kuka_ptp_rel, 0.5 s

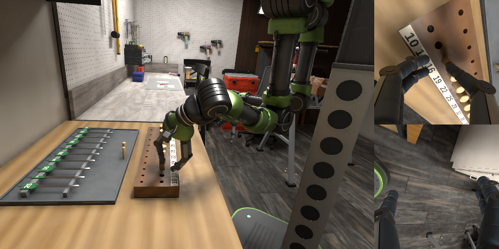R joints 5 -10 100 12 -106 19, 415 -231 691, 37 -5 -93, 84 -41 36, 126, tips 0 -75 146, 12 74 147, -12 74 147. L joints 76 -15 128 45 -88 123, 256 501 863, 19 4 -98, 97 16 19, 27, tips 0 24 146, 12 -20 147, -12 -19 146. Torso joints 594. Base. Camera -89 927 1177, 53 -78 -34, -81 -58 6

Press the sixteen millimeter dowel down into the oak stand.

R: PTP_REL {A1 0.07, A2 -0.04, A3 0.05, A4 0.01, A5 -0.01, A6 -0.07}
L: PTP_REL {A1 -0.41, A2 1.01, A3 1.45, A4 -0.21, A5 -1.51, A6 1.93}
L: GRIP(9.7)
L: SET_thumb({thumb_x 0.0, thumb_y -3.7, thumb_z -1.1})
